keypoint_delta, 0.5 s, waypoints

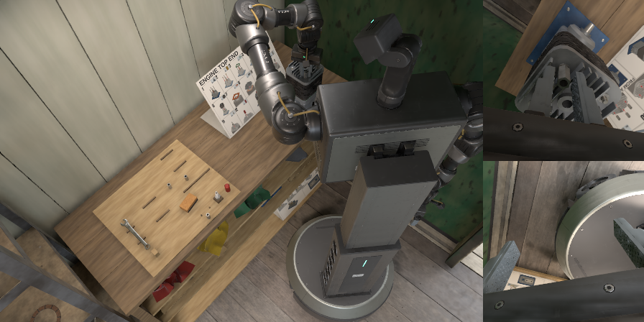R 631 1796 773, 0 100 0, -19 0 -98, 110. L 145 1218 1136, 0 100 0, -93 0 36, 21. Base. Camera 2332, -8 85 52, 100 9 0

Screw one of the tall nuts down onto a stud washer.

R500500500 L500500500511500495488500504 B500500500
